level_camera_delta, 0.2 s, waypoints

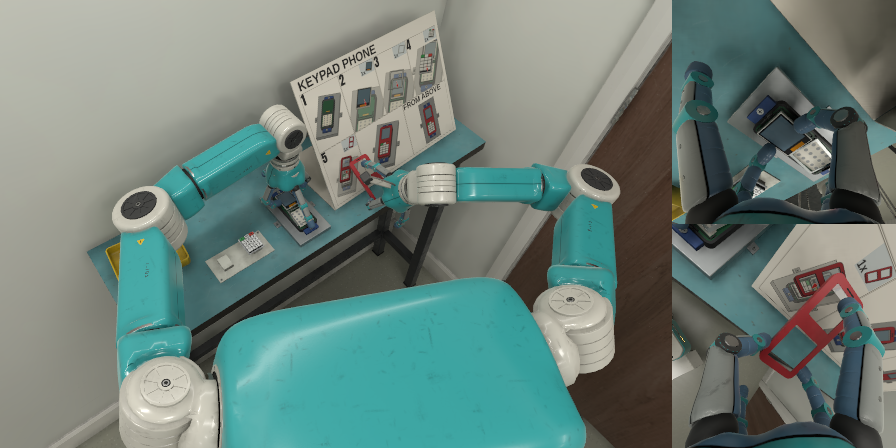R 130 785 636, -32 79 52, 80 -8 60, 42, tips 0 -27 122, 75 0 121, 0 28 123, -75 0 121. L -77 829 649, -1 100 0, 78 1 62, 31, tips 0 23 111, 89 0 114, 0 -22 112, -91 0 113. Base. Camera 855, 3 82 58, 100 -4 0

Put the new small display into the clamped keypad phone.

R500500501500500500485t500516493i500500500m500475489r500500500 L500505499501500500497t500499499i500500500m500502499r500500500 B500500501
